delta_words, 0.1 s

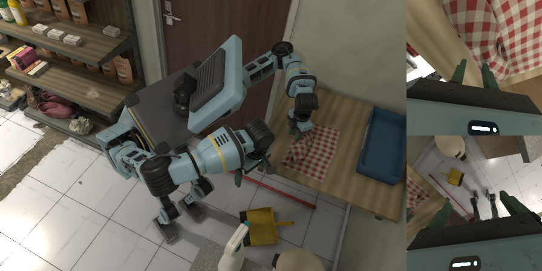R 166 908 593, 0 100 0, -77 0 -64, 110. L 408 1069 897, 0 100 0, 37 0 -93, 36. Base. Camera 1137, 0 77 64, 100 0 0

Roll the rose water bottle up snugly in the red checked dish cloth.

R right 1 tipaway 0 L right 28 down 3 near 15 open 1 B500500500
